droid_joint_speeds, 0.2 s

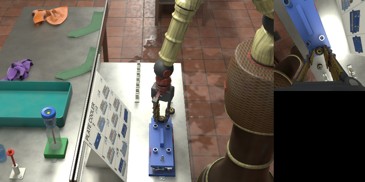R joints -24 37 22 104 0 17 131, 497 213 945, 0 0 -100, 96 -29 0, 32. Torso joints 419. Base. Camera 467 1456 2160, 9 -76 -65, -99 -10 -1

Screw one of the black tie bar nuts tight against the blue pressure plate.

[-0.02, -0.03, 0.04, -0.01, -0.11, -0.01, 2.15, 0.67, 0.000, 0.000, 0.000, 0.00]
